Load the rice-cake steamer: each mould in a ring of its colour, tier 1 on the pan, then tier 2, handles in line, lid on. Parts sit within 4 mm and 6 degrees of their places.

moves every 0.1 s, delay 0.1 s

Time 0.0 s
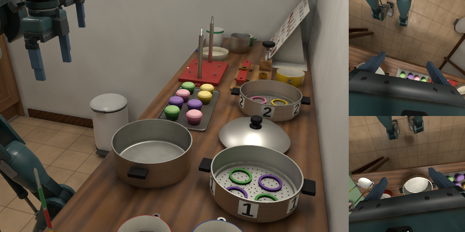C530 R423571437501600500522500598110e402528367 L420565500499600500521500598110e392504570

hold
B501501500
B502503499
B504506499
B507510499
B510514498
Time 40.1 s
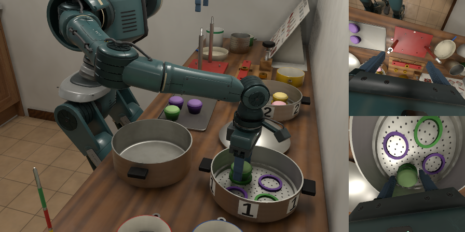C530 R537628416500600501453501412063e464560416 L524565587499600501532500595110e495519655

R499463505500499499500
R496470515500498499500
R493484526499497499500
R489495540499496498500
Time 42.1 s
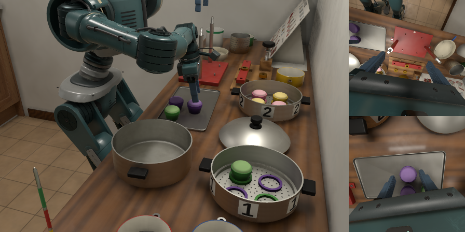C530 R514621503519598498486500401063e485558433 L524565587499600501532500595110e495519655

hold
hold
R500510499
R499519499500500501500
R498524499
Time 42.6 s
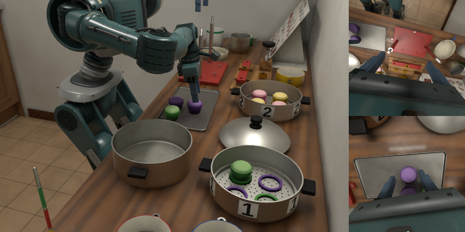C530 R514624503518598498486501401063e485561433 L524565587499600500532500595110e495519655

R499522500
R500514500
hold
hold
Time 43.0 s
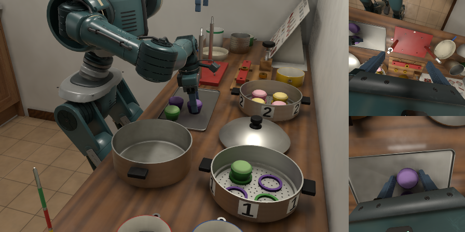C530 R514631503517598498486500401063e485564433 L524565587499600500532500595110e495519655

R500499500500500500487
hold
hold
hold
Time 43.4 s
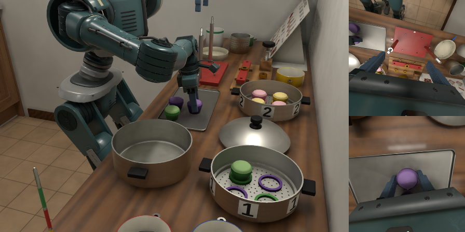C530 R514631503517598498486500401052e485564433 L524565587499600500532500595110e495519655

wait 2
R500498500
R500496499
R501491497
R504487492
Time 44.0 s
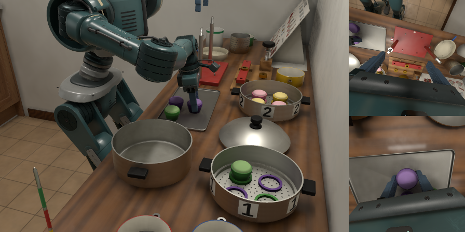C530 R514630503517598498486500401051e484564433 L524565587499600500532500595110e495519655

R510483478
R517479462e479481477
R523476449
R527475442
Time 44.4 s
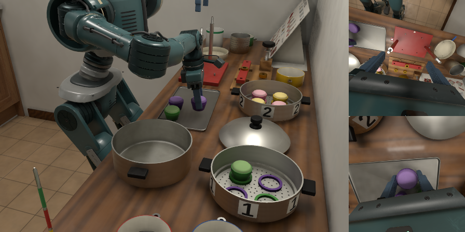C530 R519622491518598498486500401051e476556424 L524565587499600500532500595110e495519655

R528478439
R528482439
R527488440
R527492440499500501500
